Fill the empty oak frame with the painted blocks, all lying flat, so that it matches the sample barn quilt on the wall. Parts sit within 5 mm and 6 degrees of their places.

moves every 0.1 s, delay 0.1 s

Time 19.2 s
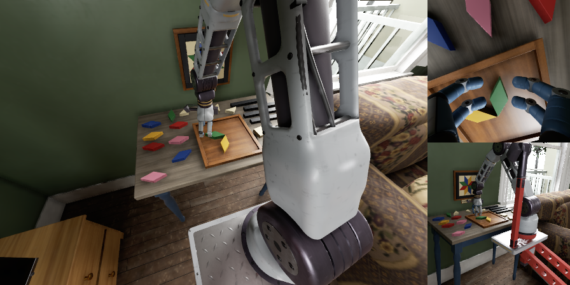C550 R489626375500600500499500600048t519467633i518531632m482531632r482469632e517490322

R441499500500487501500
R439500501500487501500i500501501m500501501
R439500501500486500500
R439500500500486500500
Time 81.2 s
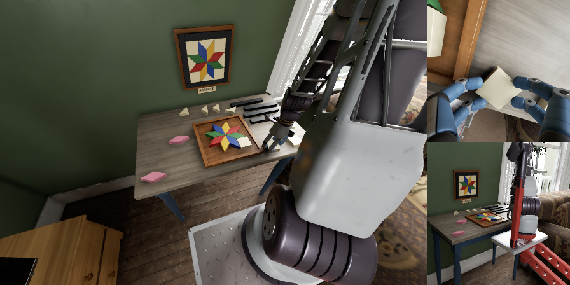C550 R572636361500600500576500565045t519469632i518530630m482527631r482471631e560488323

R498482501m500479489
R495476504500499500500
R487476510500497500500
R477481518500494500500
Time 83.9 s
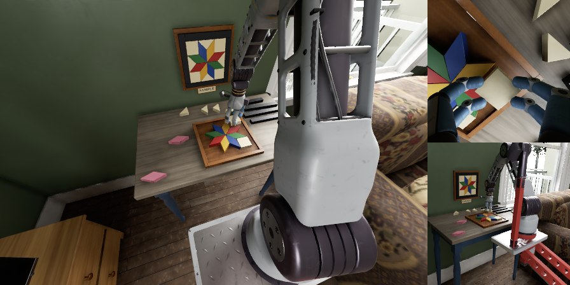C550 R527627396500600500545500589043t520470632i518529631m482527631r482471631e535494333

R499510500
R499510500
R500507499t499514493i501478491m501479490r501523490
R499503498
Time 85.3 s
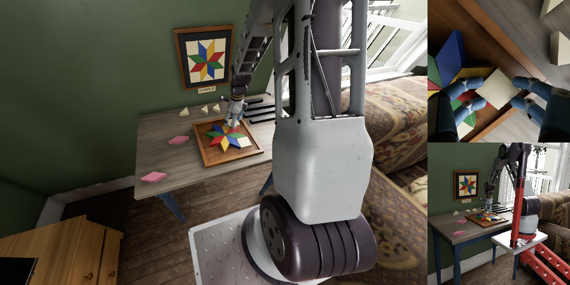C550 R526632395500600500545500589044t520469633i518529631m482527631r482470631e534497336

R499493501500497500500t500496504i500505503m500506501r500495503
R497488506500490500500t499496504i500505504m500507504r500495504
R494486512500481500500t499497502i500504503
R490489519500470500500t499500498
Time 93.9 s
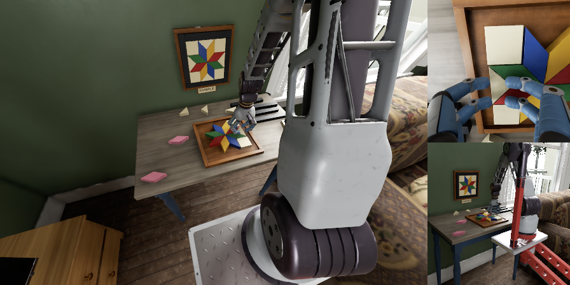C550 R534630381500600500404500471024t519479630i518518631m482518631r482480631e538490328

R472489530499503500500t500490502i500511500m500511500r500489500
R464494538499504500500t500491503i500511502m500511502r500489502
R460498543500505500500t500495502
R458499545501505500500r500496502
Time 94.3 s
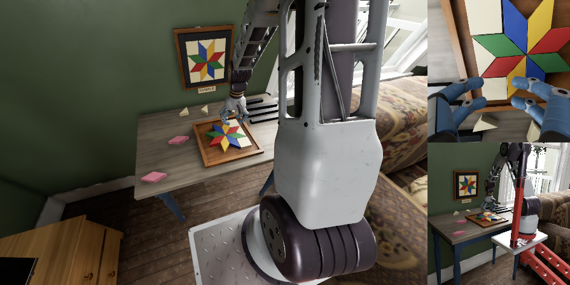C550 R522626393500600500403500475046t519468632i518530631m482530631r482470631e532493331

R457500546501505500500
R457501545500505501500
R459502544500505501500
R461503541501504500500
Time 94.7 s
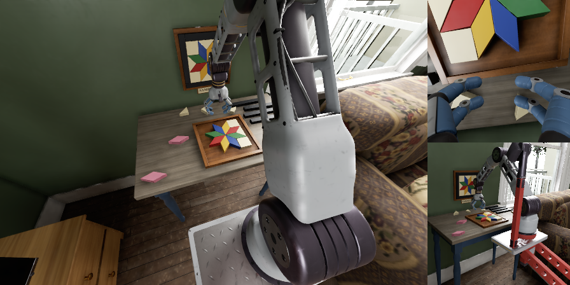C550 R503625413500600500401500483051t519466633i518534633m482534633r482466633e523504342

R468504533501503500500
R477505525501502501500
R487504515501501501500
R494503506
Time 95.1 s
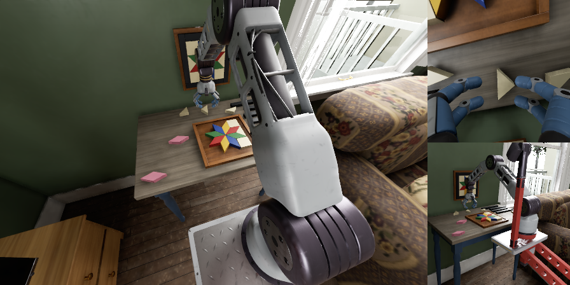C550 R489627427500600500401500488051t519466633i518534633m482534633r482466633e515517350

hold
hold
hold
hold
hold
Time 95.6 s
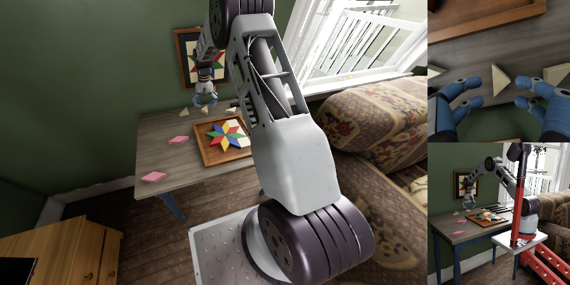C550 R488628429500600500401500488051t519466633i518534633m482534633r482466633e514519351

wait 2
R500502500t500504497i500496497m500496497r500504497
R500505500t500505498i500495498m500495498r500505498
R499510500t500505498i500495498m500495498r500505498
R499513500t500502499i500496499m500496499r500504499
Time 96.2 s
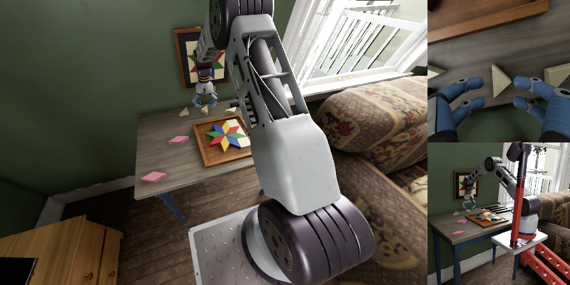C550 R487629429500600501401500488044t519470631i518530631m482531631r482469631e514519351

R500515500i500495500m500495500r500505500
R500515500t500502500i500495500m500495500r500505500
R500511501t500506500i500495500m500495500r500505500
R500507500t500505500i500495500m500495500r500505500
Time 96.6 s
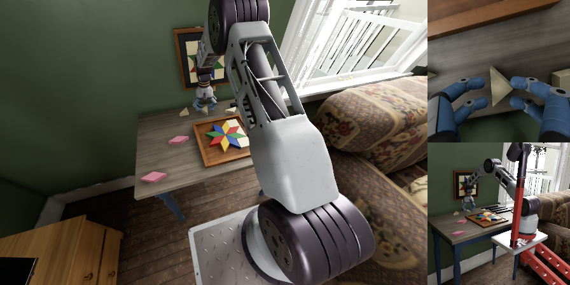C550 R487635429500600500401500488037t519472631i518525631m482525631r482475631e514523353

Ri500495500m500495500r500505500
Rt500502500i500495500m500495500r500505500
Rt500502500i500495500m500495500r500505500
Rt500503500i500495500m500495500r500505500
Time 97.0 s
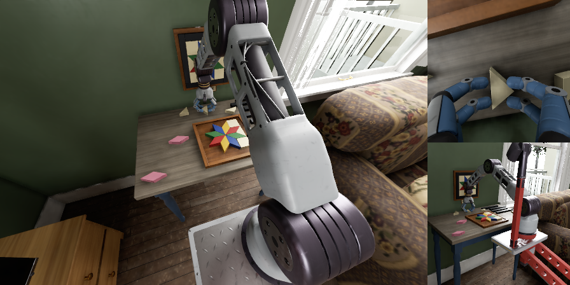C550 R487637429500600500401500488026t519477631i518520630m482520631r482480631e513524353

Rt500504500i500495500m500495500r500505500
Rt500504500i500495500m500495500r500505500
Rt500502499i500496498m500496498r500504498
Rt500506496i500488493m500488493r500512493
Rt500511493i500481488m500481488r500519488
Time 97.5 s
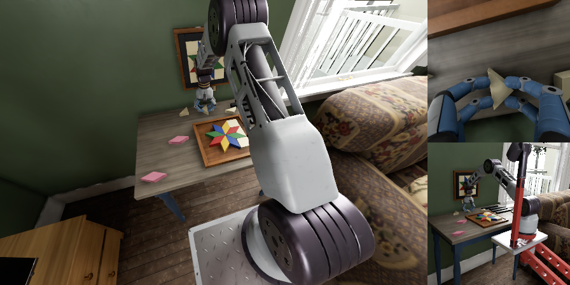C550 R487636429500600501401500488021t519480631i518517631m482517631r482483631e513523353

R500497500t500513493i500479487m500479487r500521487
R500491500
R501482499
R502475495499502500500
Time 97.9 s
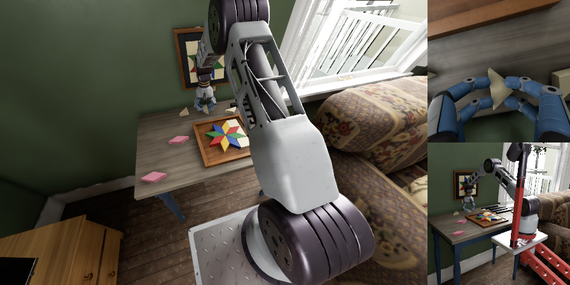C550 R487634429500600500401500488020t519480630i518517631m482517631r482483631e514523353

R507475485499508500500
R512481474500514500500
R518488461500521500500
R522495450500526500500
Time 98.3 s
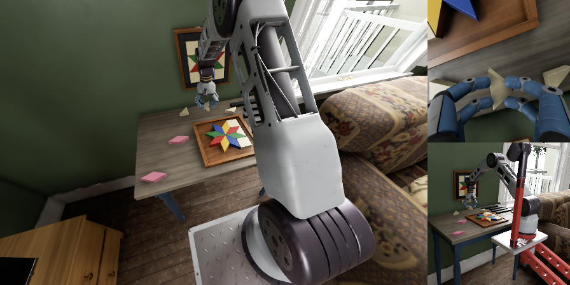C550 R491624421500600500400500504020t519480630i518517631m482517631r482483631e516513347

R524499445500529500500
R525499443499530500500
R525500442499530500500
R525500442499530500500
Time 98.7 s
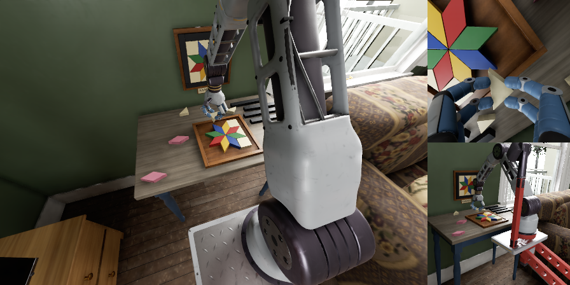C550 R503624396500600501411499547020t519480630i518517631m482517631r482483631e522497333

R526500443499530500500
R526499444499529500500
R525500445499529500500
R523502447499528499500
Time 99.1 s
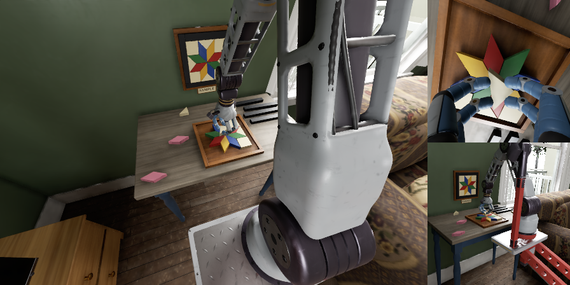C550 R514624371499600501441499581020t519481630i518517631m482517631r482483631e528486320

R519503457499522499500
R514504469499516500500
R508504482499510500500
R503502492
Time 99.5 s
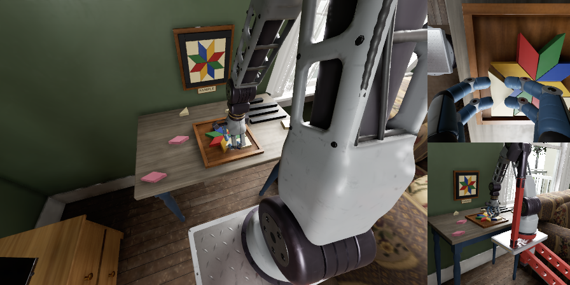C550 R522625354500600500468500595020t519481630i518517631m482517631r482483631e532480311

R501501498
R500500500500500500500
hold
R500500500
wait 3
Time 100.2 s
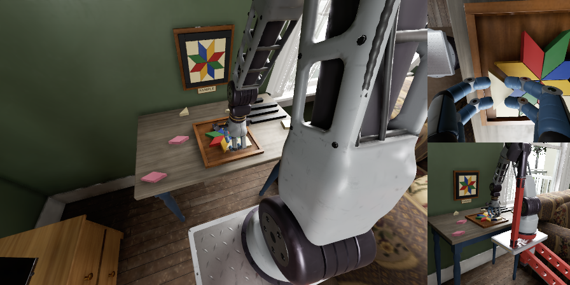C550 R522626353500600500470500595020t519481630i518517631m482517631r482483631e533480310

R499502500500501500500
R499504500500503500500
R499507500500503500500
R499510500500503500500
R499511501t499512494i500479486m500479486
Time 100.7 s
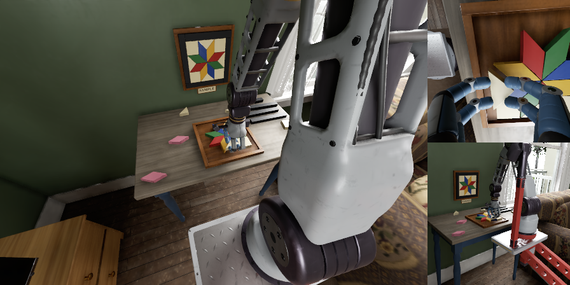C550 R522628353500600500473500596020t519481630i518517631m482517631r482483631e532481312

R500510501
R500507501
R499503502
R499501503
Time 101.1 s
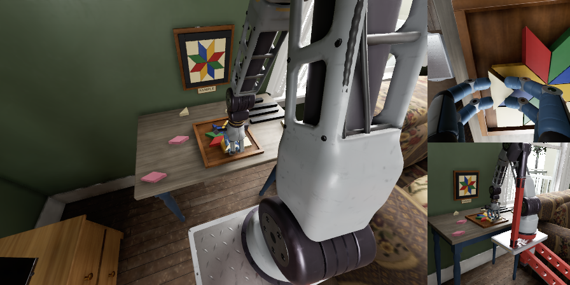C550 R522632354500600500474500597020t518481630i518517631m482517631r482483631e531483316

R500502502
hold
hold
hold
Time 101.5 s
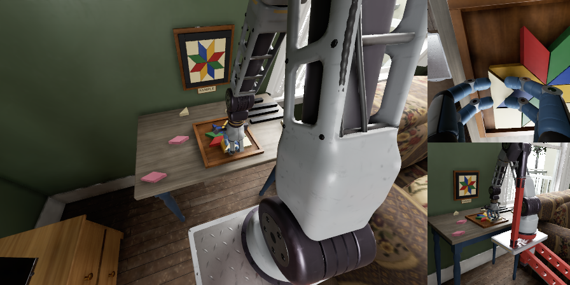C550 R522632355500600500474500597020t518481630i518517631m482517631r482483631e531484317

Rt500506498i500488494m500489494r500511495
Rt500501500i500499500m500499500r500501500
R500499500t500499500i500501500m500501500r500499500
R500498500
R501495500500501500500t500498500i500502500m500502500r500498500
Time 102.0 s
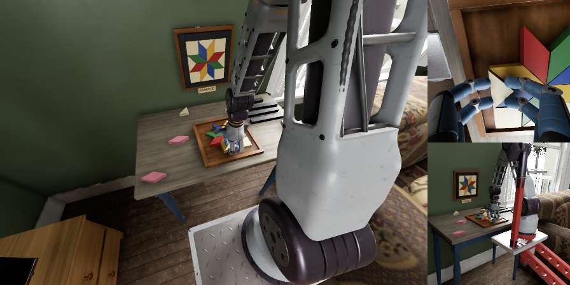C550 R522632354500600500474500597020t518480631i518517631m482517631r482483631e531484317

R504492500t500497500i500505500m500505500r500496500
R513488502500503500500t500494500i500507500m500508500r500493500
R525485504500507500500t500491500i500510499m500510499r500490499
R540488506500511500500t500490501i500511499m500511499r500489499
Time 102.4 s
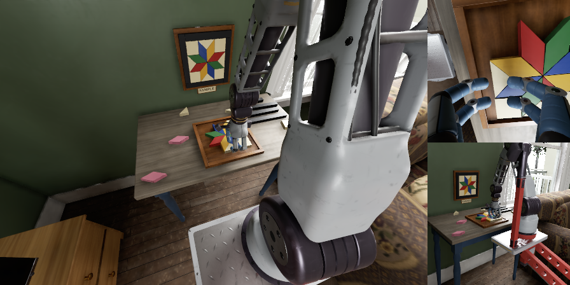C550 R526628355500600500478500598030t518476631i518522631m482523631r482478631e533482314

R551494508500513500500t500489506i500512504m500511504r500488504
R558498509500515499500t500489511i500512509m500512509r500488509
R561499509500516499500t500490513i500512513m500512513r500488513
R562500510500516499500t501493510i500509512m500510512r500491512
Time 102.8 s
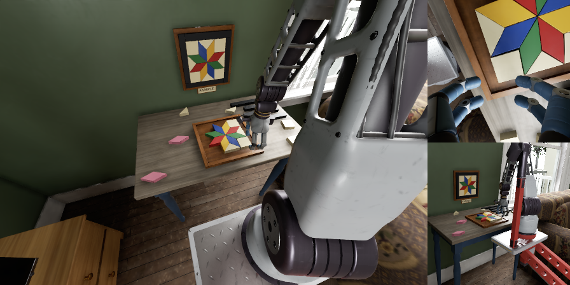C550 R548625359500600500499500600059t518462639i518537637m482537637r482463637e544480312

R562501510500516499500
R562500510500516499500t500498502
R562500510500516499500
R560501510500516499500t500501500m500499500
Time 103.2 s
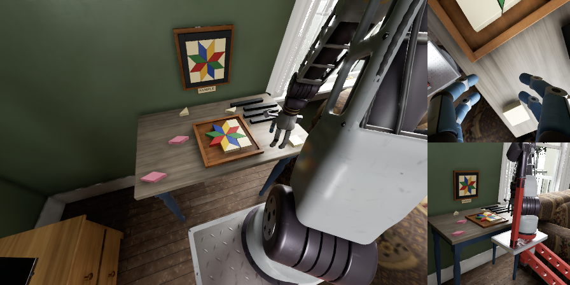C550 R575625364499600500523500597071t518457647i518544647m482545647r482456647e558483315

R556503509500515499500t500501500
R545505507500512499500t500499500
R533506505500509499500t500499500
R519504503500505499500
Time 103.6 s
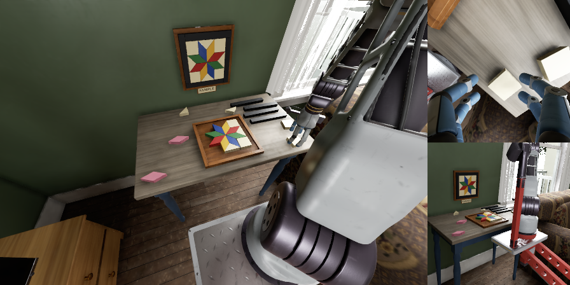C550 R597627367499600500542500591071t518457647i518544647m482544646r482456647e570488318

R508502501
R502501501
R501501500500501500500
hold
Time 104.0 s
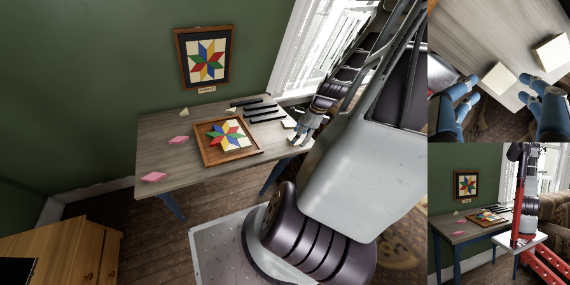C550 R601628368500600500545500589071t518456647i518544647m482544646r482456647e573489319

hold
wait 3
R499502501t500503495i500497495m500496495r500503495
R499505501500499500500t500505493i500495493m500495493r500505493
R499510501m500495493
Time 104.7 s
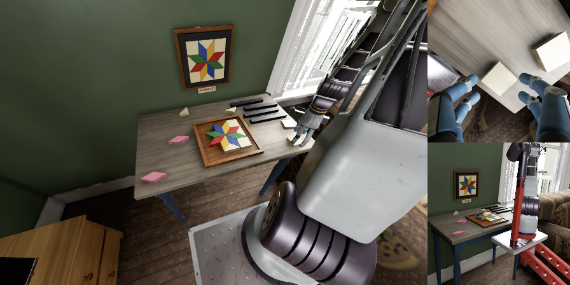C550 R601628368500600500546500589070t518457646i518543646m482543646r482457646e573489319

R499513501t500505493i500496493m500496493r500504493
R499515501i500496493m500496493r500504493
R499515500t500503496i500496493m500496493r500504493
R500511500i500496494m500496494r500504494
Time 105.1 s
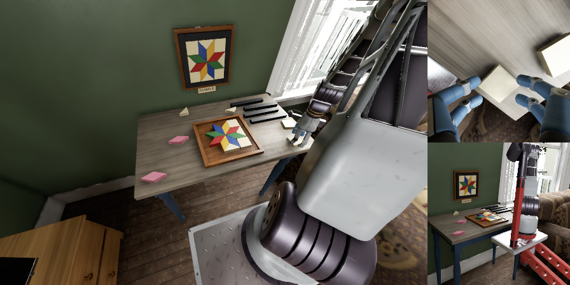C550 R600633369500600500545500589056t518464637i518536637m482536636r482464637e575492323

R500506500t500501497i500495496m500495496r500505496
R500503500t500502497i500495498m500495499r500505498
Rt500503496i500495499m500495500r500505499
Rt500504497i500495500m500495500r500505500
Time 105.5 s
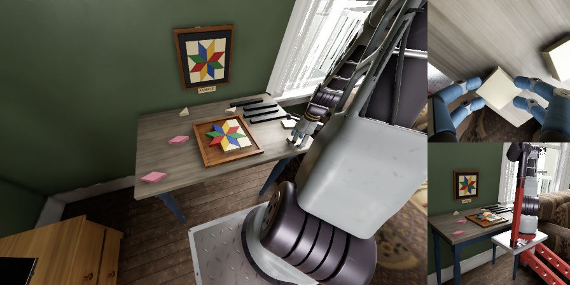C550 R600637369500600500545500589049t518466633i518531631m482530631r482469631e576494325

Rt500504499i500500499m500495500r500500499
Rt500504500i500501500m500500499
Rt500504500i500491497m500492497r500509497
R500499500t500510497i500483493m500484492r500517493
R500496501t500514495i500476489m500477488r500522490
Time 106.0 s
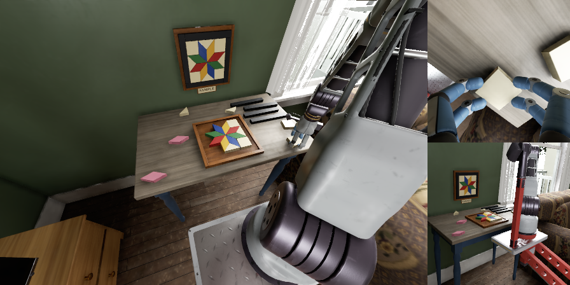C550 R600637368500600500545500589045t518469632i518530631m482528631r482471630e576494325

R500491500m500477489r500523490
R498482500
R495476499i500478490m500478490
R484476498t500515493m500479490
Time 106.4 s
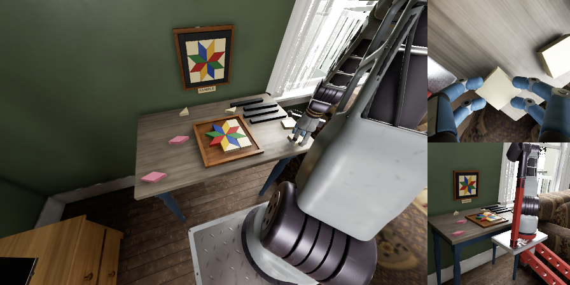C550 R600631369500600500545500589044t519468632i518529631m482527630r482470631e574492322

R471481495
R457489493
R447496491
R440499490
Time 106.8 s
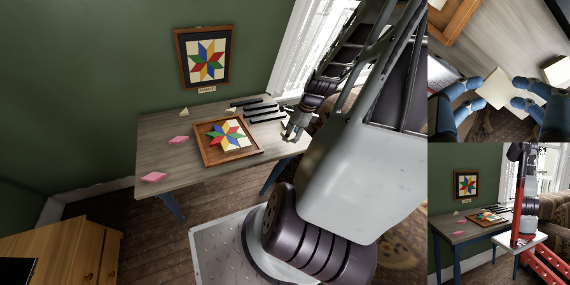C550 R585624366500600500545500589044t519469632i518529631m482527630r482471631e565485316

R438499490
R438500490
R438500490
R438500490
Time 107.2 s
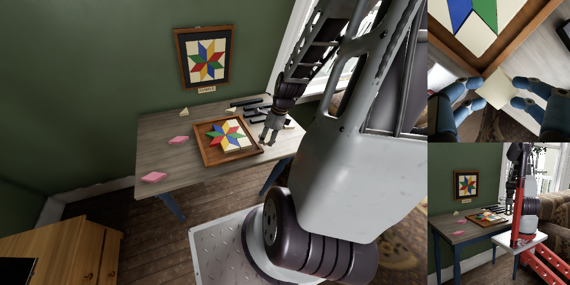C550 R558624361501600500545500589044t519469632i518529631m482527630r482471631e552481313

R437500490
R437500490
R438500490
R439501490
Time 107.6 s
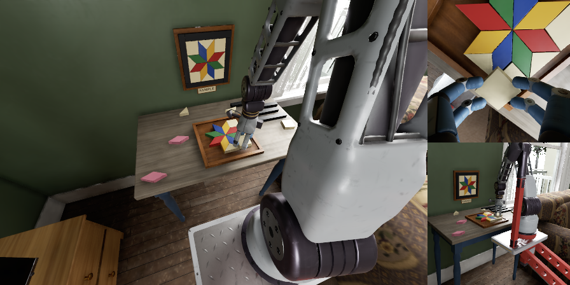C550 R531624356501600500545499589044t519469632i518529631m482527630r482471631e538479310

R442502491500501501500
R453504493
R466504495
R480504498
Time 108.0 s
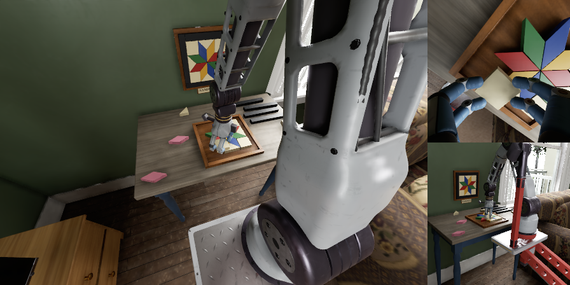C550 R509625352501600500546499589044t519469632i518529631m482527630r482471631e526480308

R491503499
hold
Ri501478491m501479491r501523489
hold
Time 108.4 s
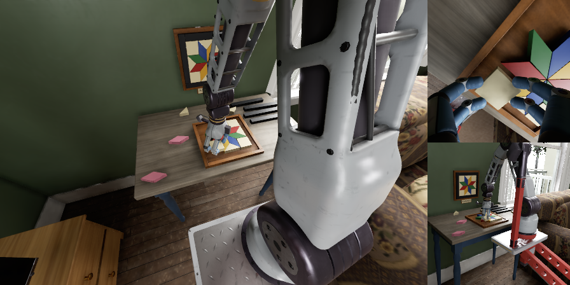C550 R505626351500600500546500589044t519469632i518529631m482527630r482471631e523481309

hold
hold
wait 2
R499501501500499500500
R499503501
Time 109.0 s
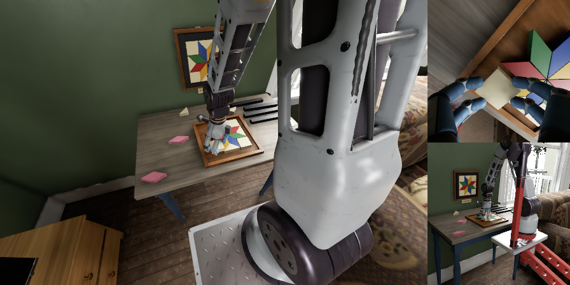C550 R505626351500600500546500589044t519469632i518529631m482527631r482471631e524481309

R499507502500499500500
R500509502500499500500
R500510501500499500500
R500509501
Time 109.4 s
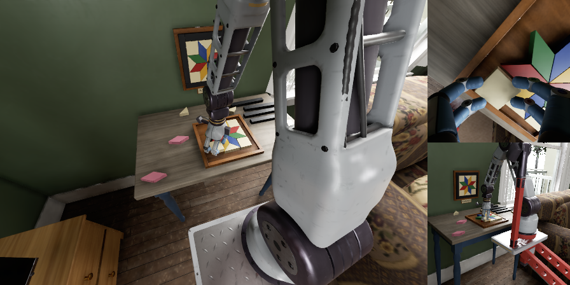C550 R504629352500600500544500590044t519469632i518529631m482527631r482471631e522482312

R500507501
R501504502
R501502502t499515492i501478490m501480491r501523489
hold
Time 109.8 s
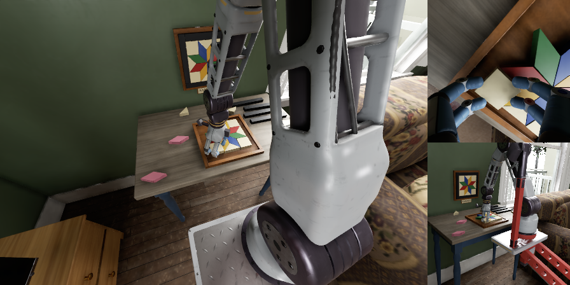C550 R505632353500600500544500590044t519469632i518529631m482527631r482471631e521484315

R500500501i501478490m501479491r501523489
R500501500i501478490m501479491r501523489
R500501500i501478490m501479491r501523489
Ri501478490m501479491r501523489
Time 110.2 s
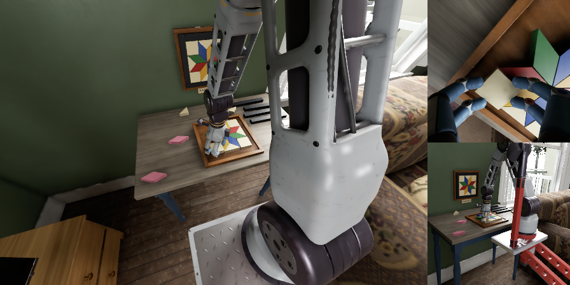C550 R505632353500600500544500590044t519469632i518529631m482527631r482471631e521485315

Ri501478490m501479490r501523489
Ri501478490m501479490r501523489
Rt499511494i501483493m501484493r501518492
R500499500t500504498i500494498m500494498r500506498
Rt500500501i500500501m500500501r500500501
R500497500t500499501i500501500m500501500r500499500
R501496500t500499502
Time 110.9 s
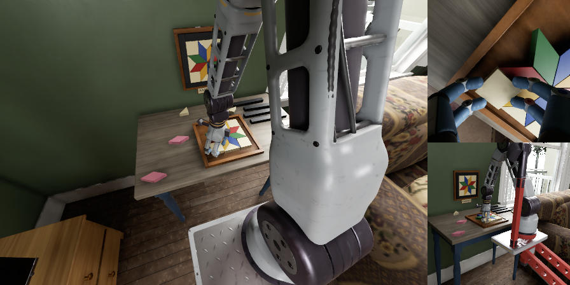C550 R505632353500600500544500590044t519469632i518529632m482527632r482471631e521484315

R501494500t500498503i500502500m500502500r500498500
R503493501t500495506i500507504m500507502r500494504
R512489506500501500500t500492510i500509509m500511509r500491509
R523487511500502500500t500490511i500511512m500513513r500493511
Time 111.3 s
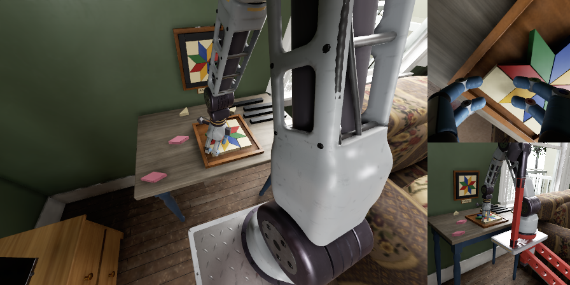C550 R505629353500600500544500590049t519466636i518531632m482529632r482469632e523483313

R536490516500503500500t499492508i500505510m500506511r500494511
R546495520500503500500i500505507m500506507r500494508
R552498524500504500500t499497501
R556500525500504499500t500499500
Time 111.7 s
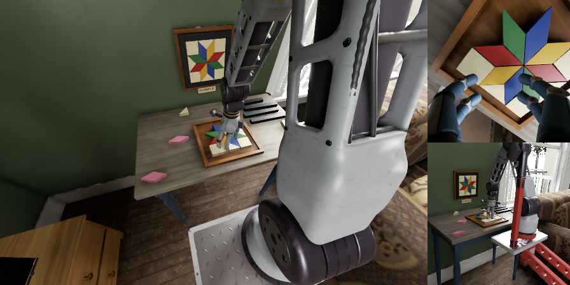C550 R520625360500600500547500588070t519456647i518542645m482542645r482458645e532482313

R557501525500504499500t500502499
R557500525500504499500
R557500525500504499500t500501500
R557501525500505499500
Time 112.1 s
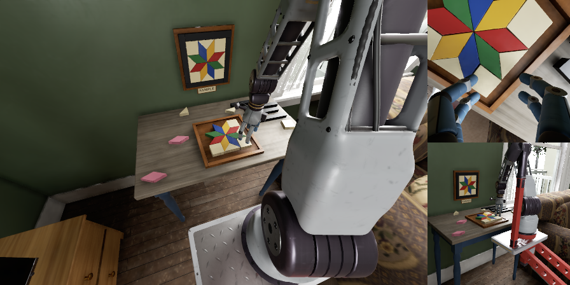C550 R544625371499600500553500585071t518457646i518544647m482544647r482456647e544484319

R556500525500505499500
R556500526500504499500
R557500526501504499500
R556501525501504499500
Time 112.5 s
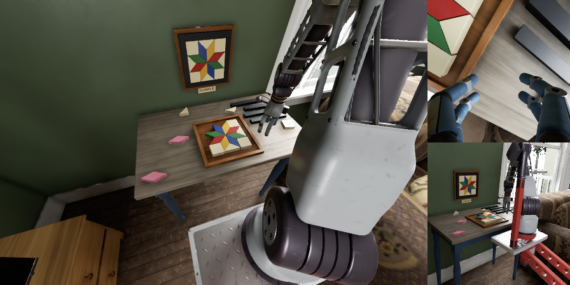C550 R569625383500600499558501581072t518456647i518544647m482544647r482456647e556489325

R554501524500504500500
R551503523500504500500
R542504518500504499500
R530505513
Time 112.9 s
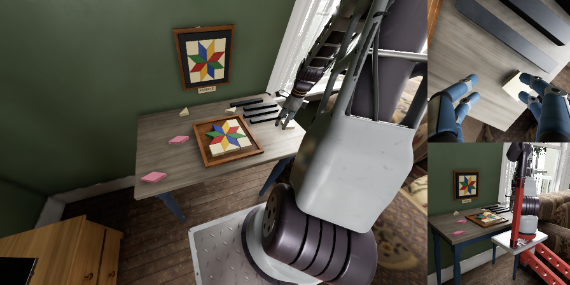C550 R593626394499600500563501577072t518456647i518544647m482544647r482456647e569497332

R517504508501501499500
R507503504
hold
hold
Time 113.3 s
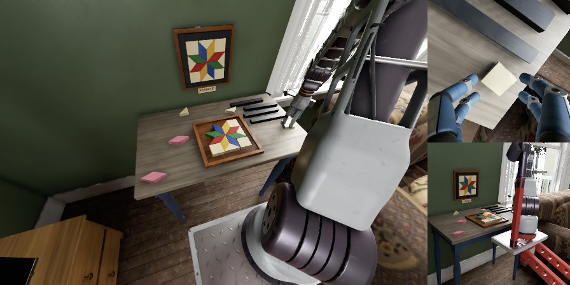C550 R601627398500600500565500576072t518456647i518544647m482544647r482456647e574501335

hold
hold
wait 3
R500502500t500503495i500497496m500496496r500503496
R500505500t500505493i500495494m500495494r500505494
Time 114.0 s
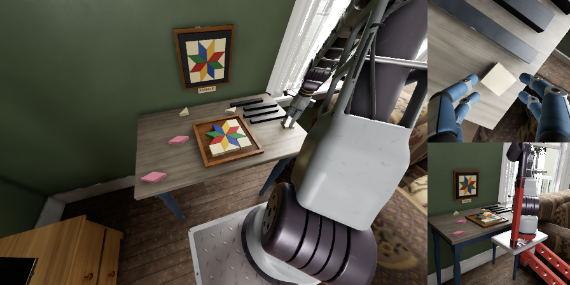C550 R601628398500600500565500576072t518456647i518544647m482544647r482456647e574501334

R499510500i500495493m500495493r500505493
R499514500t500504493i500496493m500496493r500504493
R499516500t500503495i500496493m500496493r500504493
R500515500t500503496i500496493m500496493r500504493
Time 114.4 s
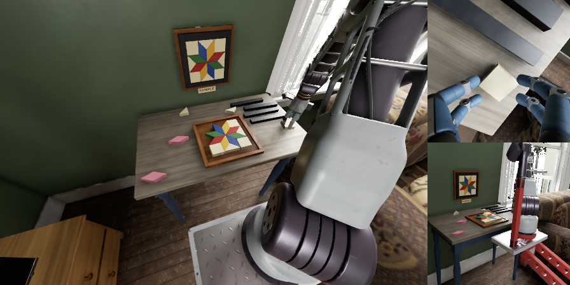C550 R601632398500600500565500576058t518463638i518537638m482537638r482463638e574503336

R500511500i500496493m500496493r500504493
R500507500t500502498i500495496m500495496r500505496
Rt500502497i500495498m500495498r500505498
Rt500503495i500495499m500495499r500505499
